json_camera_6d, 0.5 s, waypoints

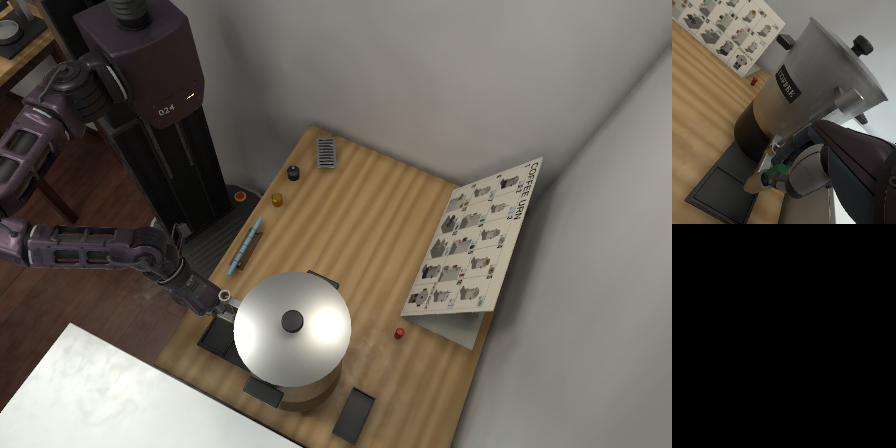R -255 161 973, -6 46 89, 86 47 -19, 8, tips 12 27 104, 20 46 106, 5 48 105, -8 36 47, -18 35 43. Base. Camera 1152, 5 -47 -88
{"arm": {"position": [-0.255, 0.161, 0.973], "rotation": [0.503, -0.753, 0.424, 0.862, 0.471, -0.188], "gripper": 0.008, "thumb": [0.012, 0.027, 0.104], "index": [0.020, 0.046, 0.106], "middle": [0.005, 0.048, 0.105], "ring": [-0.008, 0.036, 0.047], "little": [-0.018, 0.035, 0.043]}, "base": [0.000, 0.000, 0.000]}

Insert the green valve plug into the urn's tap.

{"arm": {"position": [-0.257, 0.165, 0.981], "rotation": [0.506, -0.751, 0.424, 0.860, 0.472, -0.193], "gripper": 0.000, "thumb": [0.013, 0.037, 0.101], "index": [0.019, 0.040, 0.104], "middle": [0.005, 0.044, 0.103], "ring": [-0.008, 0.035, 0.048], "little": [-0.018, 0.034, 0.043]}, "base": [0.000, 0.000, 0.000]}
